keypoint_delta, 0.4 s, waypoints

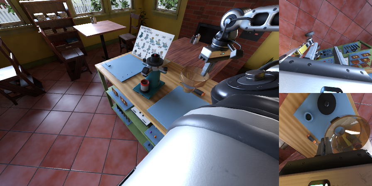R 310 286 395, 0 100 0, -97 0 -26, 3. L -392 340 -2, 0 100 -1, -21 1 98, 52. Base. Head -42 47. Camera 1343, 0 73 68, 100 0 0

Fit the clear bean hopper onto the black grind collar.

R466456536484499512514499490 L500500500
